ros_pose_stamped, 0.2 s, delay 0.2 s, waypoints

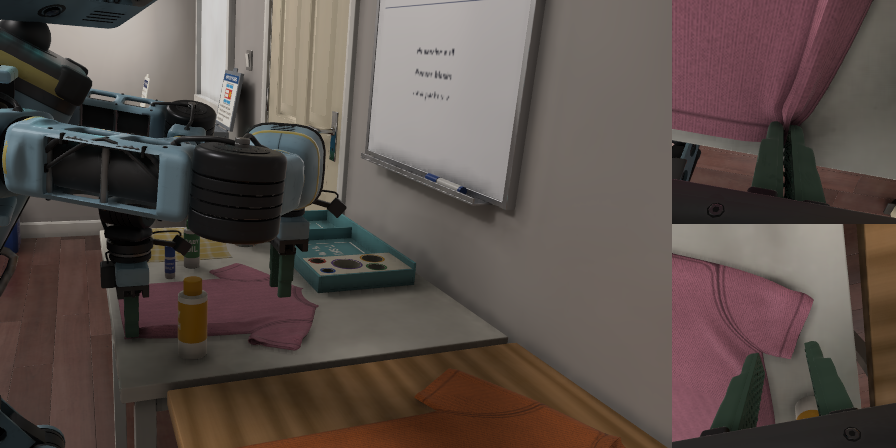R 480 -169 883, -1 1 -100, 0 -100 -1, 35. L 255 -89 794, 0 -1 -100, -1 -100 1, 4. Base. Camera 188 -1066 1248, 38 89 -26, 93 -37 7
right_pose: {position: {x: 0.4798, y: -0.1691, z: 0.8826}, orientation: {x: -1.000, y: 0.000, z: 0.004, w: 0.005}}
right_gripper: {position: 0.0349}
left_pose: {position: {x: 0.2550, y: -0.0895, z: 0.7945}, orientation: {x: 1.000, y: -0.004, z: -0.002, w: 0.005}}
left_gripper: {position: 0.0037}
base: {forward: 0.0000, left: 0.0000, turn_left: 0.000}

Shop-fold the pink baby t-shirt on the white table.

right_pose: {position: {x: 0.4797, y: -0.1691, z: 0.8331}, orientation: {x: -1.000, y: 0.002, z: 0.007, w: 0.010}}
left_pose: {position: {x: 0.2551, y: -0.0894, z: 0.7925}, orientation: {x: 1.000, y: 0.000, z: 0.000, w: 0.000}}
left_gripper: {position: 0.0030}
base: {forward: 0.0000, left: -0.0005, turn_left: 0.000}
